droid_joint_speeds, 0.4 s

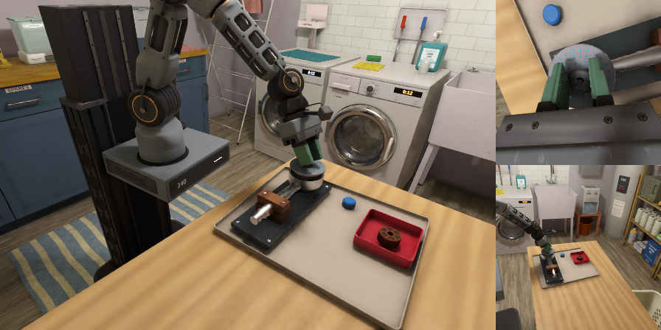R joints -17 13 123 -48 23 -107, 508 84 116, 52 -14 -84, -25 -97 0, 27. Torso joints 427. Base. Camera 709 -529 468, -46 73 -52, 84 54 2

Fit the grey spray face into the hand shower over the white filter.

[0.00, 0.09, 0.03, -0.23, -0.08, 0.25, 0.76, 0.000, 0.000, 0.000, 0.000]
